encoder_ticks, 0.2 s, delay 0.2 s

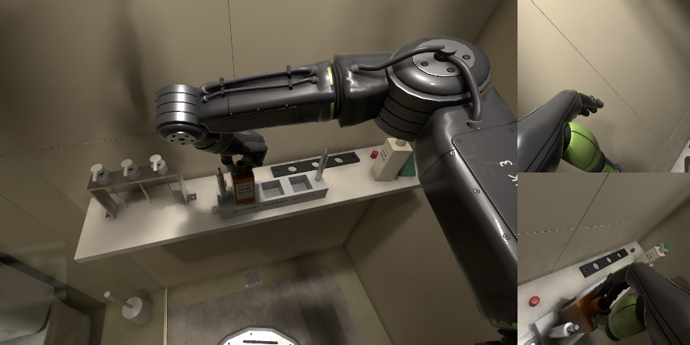R joints 104 -5 -100 89 78 -107 135, 445 54 152, 1 0 -100, 70 -71 1, 14, tips 15 31 124, 25 62 126, 5 59 124, -10 43 56, -22 42 51. L joints 144 21 -68 60 87 -107 34, 420 126 653, 25 -4 -97, -95 16 -25, 96, tips 15 12 123, 21 -106 124, 4 -106 125, -13 -107 122, -28 -104 102. Torso joints 440. Base. Head 2 49. Camera 100 4 530, 66 2 -75, 4 -100 0
3232,1994,913,3062,2940,835,3588,14,15,31,124,25,62,126,5,59,124,-10,43,56,-22,42,51,3690,2286,1277,2727,3035,834,2429,96,15,12,123,21,-106,124,4,-106,125,-13,-107,122,-28,-104,102,440,0,0,2048,2072,2602

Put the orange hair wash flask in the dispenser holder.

3182,1998,932,3060,2895,813,3582,0,17,43,120,23,53,123,6,56,123,-11,42,56,-22,42,51,3686,2287,1276,2727,3034,837,2428,96,15,12,123,21,-106,124,4,-106,125,-13,-107,122,-28,-104,102,441,0,0,2048,2072,2602
